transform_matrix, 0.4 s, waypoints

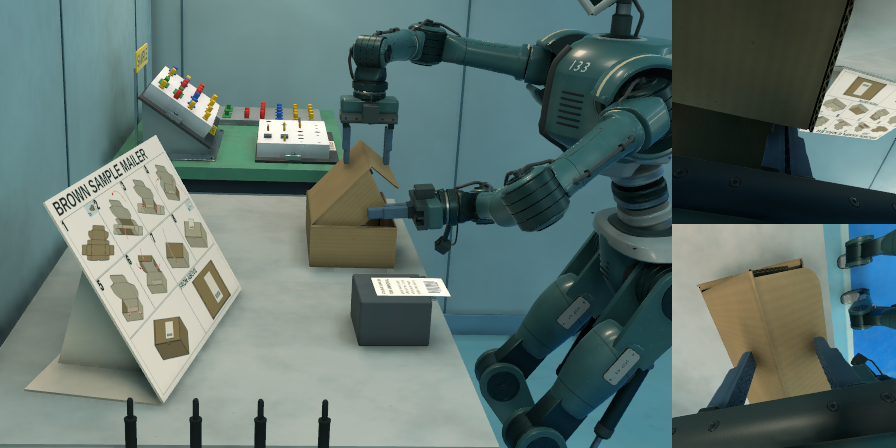R 498 -37 976, 0 -1 -100, -100 1 0, 68. L 496 109 907, 100 -2 -9, 1 100 -1, 2. Base. Camera 709 1755 1398, -8 -95 -30, -100 7 4
right matrix: -0.013 -1.000 -0.002 0.498 -1.000 0.013 -0.006 -0.037 0.006 0.002 -1.000 0.976; gripper: 0.068
left matrix: -0.088 0.015 0.996 0.496 -0.005 1.000 -0.015 0.109 -0.996 -0.006 -0.088 0.907; gripper: 0.002
base: 0.000 0.000 0.000

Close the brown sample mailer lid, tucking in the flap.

right matrix: -0.007 -0.961 0.276 0.503 -1.000 0.004 -0.009 -0.037 0.008 -0.276 -0.961 0.961; gripper: 0.051
left matrix: -0.099 0.017 0.995 0.496 -0.012 1.000 -0.018 0.109 -0.995 -0.013 -0.099 0.908; gripper: 0.000
